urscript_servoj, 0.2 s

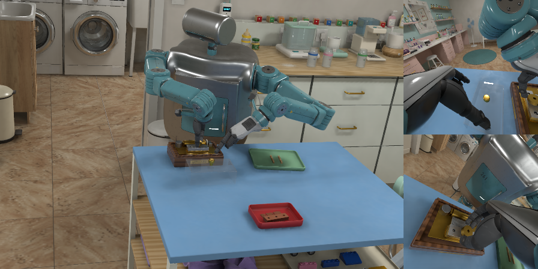R joints 107 -14 -87 44 121 -115 -122, 473 50 888, -1 1 -100, -99 -11 1, 29, tips 15 24 124, 24 69 125, 7 69 125. L joints 87 54 -57 100 94 -64 28, 577 173 938, -19 -47 -86, -92 39 0, 68, tips 15 9 124, 15 -103 125, 6 -44 74. Torso joints 164. Base. Camera 2238 413 1680, -90 -18 -39, -23 97 9
servoj([1.8689, -0.2358, -1.5229, 0.7621, 2.1090, -2.0035, -2.1229]) # right
rq_move(177) # right
set_thumb([0.015, 0.024, 0.124]) # right
set_index([0.024, 0.069, 0.125]) # right
set_middle([0.007, 0.069, 0.125]) # right
servoj([1.5135, 0.9410, -0.9954, 1.7441, 1.6418, -1.1161, 0.4869]) # left
rq_move(75) # left
set_thumb([0.015, 0.009, 0.124]) # left
set_index([0.015, -0.103, 0.125]) # left
set_middle([0.006, -0.044, 0.074]) # left
set_torso([0.164])
set_base([0.000, 0.000, 0.0000])

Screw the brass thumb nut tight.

servoj([1.8722, -0.2369, -1.5267, 0.7655, 2.1039, -2.0017, -2.1172]) # right
rq_move(176) # right
set_thumb([0.015, 0.025, 0.124]) # right
set_index([0.015, -0.103, 0.124]) # left
